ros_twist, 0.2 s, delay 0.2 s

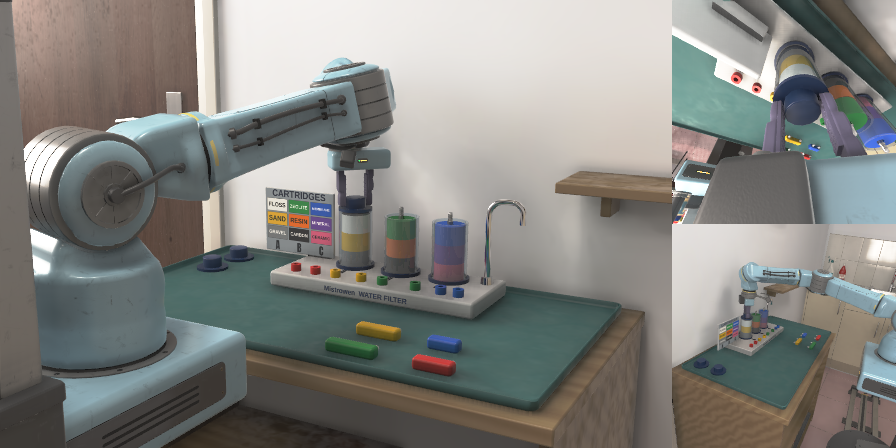R 733 85 157, 1 0 -100, 71 -70 0, 35. Base. Camera -558 -664 445, 84 50 -22, 51 -86 0

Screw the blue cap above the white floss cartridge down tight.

twist: {linear: {x: 0.029, y: 0.010, z: 0.000}, angular: {x: 0.00, y: 0.00, z: -1.76}}
gripper: {position: 0.029}
cmd_vel: {linear: {x: 0.000, y: 0.000}, angular: {z: 0.00}}
